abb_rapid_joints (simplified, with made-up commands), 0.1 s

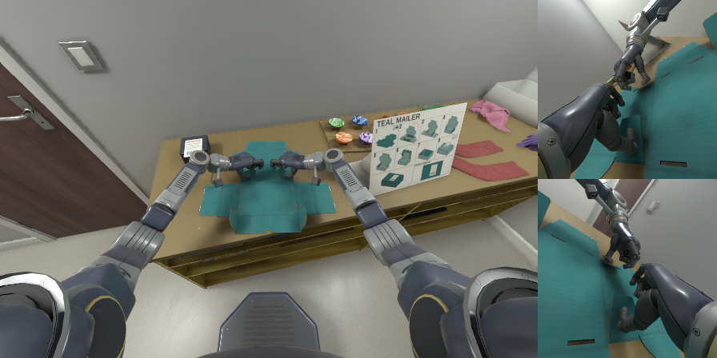R joints 23 46 -47 50 96 -60 -80, 617 -48 833, 17 45 -88, 30 82 48, 29, tips 15 16 107, 16 77 108, 6 44 74, -10 40 66, -21 39 60. L joints 27 47 -54 52 100 -57 -79, 615 52 833, 18 -45 -88, -32 82 -48, 30, tips 15 -16 107, 16 -78 107, 6 -44 74, -10 -40 66, -21 -39 59. Torso joints 561. Base. Head -1 51. Camera 111 -1 1416, 63 -1 -78, -1 -100 0
T_ROB_R: MoveAbsJ [23.2,46.4,-46.8,50.0,95.7,-60.1,-80.0], v10, fine, tool0;
T_ROB_R: g_MoveTo 29.4;
T_ROB_R: Set_thumb [14.9,16.0,106.8];
T_ROB_R: Set_index [16.2,77.3,107.6];
T_ROB_R: Set_middle [6.1,43.5,74.4];
T_ROB_R: Set_ring [-10.0,40.1,66.3];
T_ROB_R: Set_little [-21.4,39.0,59.8];
T_ROB_L: MoveAbsJ [27.0,47.4,-54.2,52.0,100.5,-56.8,-78.9], v10, fine, tool0;
T_ROB_L: g_MoveTo 29.6;
T_ROB_L: Set_thumb [15.1,-16.0,106.8];
T_ROB_L: Set_index [16.0,-77.5,107.3];
T_ROB_L: Set_middle [6.0,-43.7,74.2];
T_ROB_L: Set_ring [-9.8,-39.7,65.9];
T_ROB_L: Set_little [-21.4,-38.9,59.5];
Set_torso [560.8];
Set_base [0.0,0.0,0.0];
Set_head [-0.5,50.9];

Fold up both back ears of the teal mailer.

T_ROB_R: MoveAbsJ [24.8,51.5,-51.4,53.9,88.7,-62.4,-68.0], v300, fine, tool0;
T_ROB_R: g_MoveTo 28.7;
T_ROB_R: Set_thumb [16.0,15.9,105.8];
T_ROB_R: Set_index [16.2,77.3,107.3];
T_ROB_R: Set_middle [6.1,43.5,73.7];
T_ROB_R: Set_ring [-10.1,40.2,65.5];
T_ROB_R: Set_little [-21.0,39.0,59.1];
T_ROB_L: MoveAbsJ [29.1,53.3,-60.3,56.2,95.0,-58.0,-67.0], v300, fine, tool0;
T_ROB_L: Set_thumb [15.0,-15.2,106.1];
T_ROB_L: Set_index [16.0,-77.7,107.3];
T_ROB_L: Set_middle [6.0,-43.7,74.7];
T_ROB_L: Set_ring [-9.9,-39.7,65.2];
T_ROB_L: Set_little [-21.2,-39.0,59.6];
Set_torso [561.9];
Set_base [-0.1,0.2,0.0];
